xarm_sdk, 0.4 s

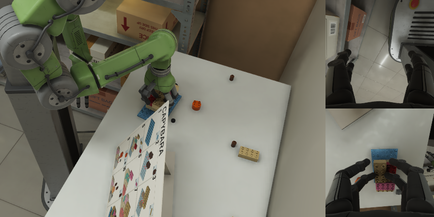R 277 -103 891, 2 1 -100, -84 55 -1, 42, tips 18 -29 146, 18 29 146, -18 19 143, -18 -18 143. L -27 261 525, -7 13 -99, 0 -99 -13, 126, tips 18 74 147, 18 -74 147, -18 -74 147, -18 74 147. Base. Camera 172 -843 1815, 10 61 -79, 99 -8 6
right.set_servo_cartesian([277.0, -103.0, 891.5, -179.5, 0.9, -123.1])
right.set_gripper_position(285)
right.move_thumb(18.4, -29.1, 146.4)
right.move_index(18.4, 29.2, 146.4)
right.move_middle(-18.4, 18.7, 142.6)
right.move_ring(-18.4, -17.7, 142.8)
left.set_servo_cartesian([-26.6, 261.2, 524.6, -172.8, 4.2, 0.3])
left.set_gripper_position(850)
left.move_thumb(18.4, 74.0, 146.6)
left.move_index(18.4, -74.1, 146.5)
left.move_middle(-18.4, -74.1, 146.5)
left.move_ring(-18.4, 74.1, 146.5)
base.move(0.0, 0.0, 0.0)

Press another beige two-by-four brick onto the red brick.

right.set_servo_cartesian([273.4, -104.5, 884.2, -180.0, -0.9, -123.1])
right.set_gripper_position(289)
right.move_thumb(18.4, -28.7, 146.9)
right.move_index(18.4, 28.6, 146.4)
right.move_middle(-18.4, 6.4, 140.2)
right.move_ring(-18.4, -6.1, 140.5)
left.set_servo_cartesian([-26.3, 261.1, 524.6, -172.7, 4.3, 0.3])
base.move(0.1, -0.1, 0.0)
